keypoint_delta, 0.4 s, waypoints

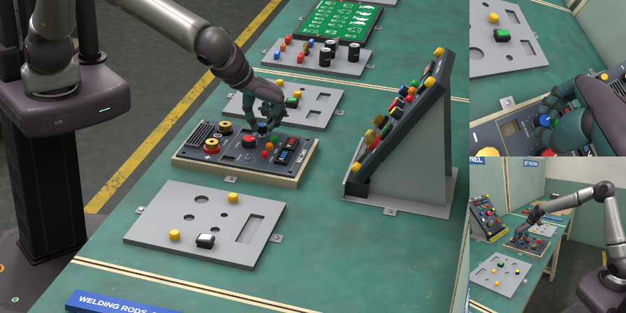R 64 812 1500, 0 100 2, 95 -1 32, 16, tips 15 30 124, 24 61 125, 6 60 125, -10 43 56, -22 42 51. Base. Camera 870, 0 51 86, 100 0 0

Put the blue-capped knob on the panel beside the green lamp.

R499508500515500505487500495t500506498i499498499m500497499r500499501l500500501
